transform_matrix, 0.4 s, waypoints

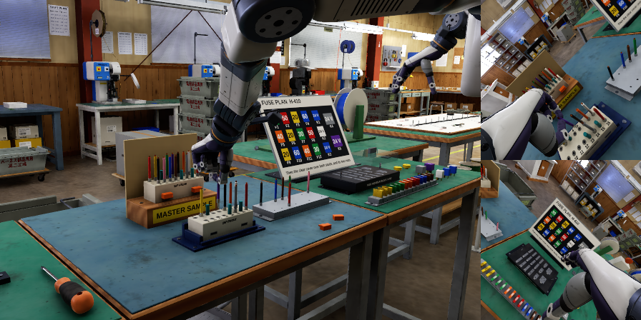R 356 -471 322, 0 0 -100, 100 0 0, 96, tips 15 -12 123, 21 106 124, 4 106 125, -13 107 122, -28 104 102. L 586 224 119, 9 -4 -100, -90 43 -10, 0, tips 18 -37 106, 19 -53 108, 7 -45 62, -10 -43 56, -22 -42 51. Base. Camera -24 963 372, 58 -79 -20, -80 -59 2
right matrix: 0.001 1.000 0.000 0.356 1.000 -0.001 -0.001 -0.471 -0.001 0.000 -1.000 0.322; gripper: 0.096; thumb: 0.015 -0.012 0.123; index: 0.021 0.106 0.124; middle: 0.004 0.106 0.125; ring: -0.013 0.107 0.122; little: -0.028 0.104 0.102
left matrix: -0.430 -0.898 0.091 0.586 -0.903 0.428 -0.037 0.224 -0.005 -0.098 -0.995 0.119; gripper: 0.000; thumb: 0.018 -0.037 0.106; index: 0.019 -0.053 0.108; middle: 0.007 -0.045 0.062; ring: -0.010 -0.043 0.056; little: -0.022 -0.042 0.051
base: 0.000 0.000 0.000

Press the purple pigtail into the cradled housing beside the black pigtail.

left matrix: -0.430 -0.898 0.093 0.585 -0.903 0.428 -0.038 0.224 -0.006 -0.100 -0.995 0.105; thumb: 0.019 -0.043 0.103; index: 0.020 -0.047 0.105
